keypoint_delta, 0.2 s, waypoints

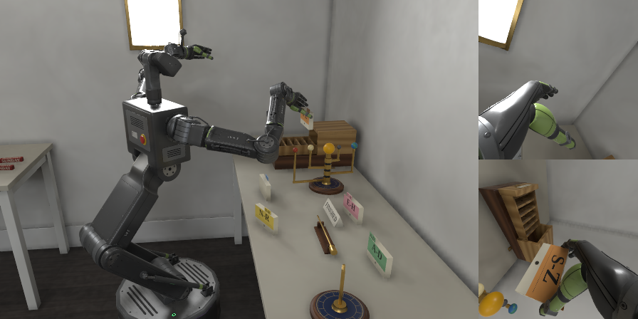R 300 469 1725, 81 58 8, -11 2 99, 96, tips 16 -21 119, 21 115 118, 4 115 122, -12 109 120, -28 107 100. L -152 243 2055, 92 33 19, 13 19 -97, 96, tips 15 12 123, 21 -106 124, 4 -106 125, -13 -107 122, -28 -104 102. Base. Camera 803, -1 37 93, 100 1 0

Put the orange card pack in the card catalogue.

R500499499500501500500500500t498510503i499490504m500487503r500500500 L499499499501501500501501500 B508543544
